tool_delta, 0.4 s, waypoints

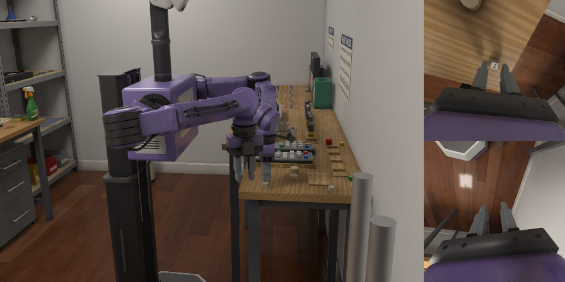R 79 447 1141, 0 100 0, 98 0 19, 28. L 170 549 1396, 0 100 0, -3 0 -100, 28. Base. Camera 589, -1 29 96, 100 3 0

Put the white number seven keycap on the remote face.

R500500500 L500501515500500502500
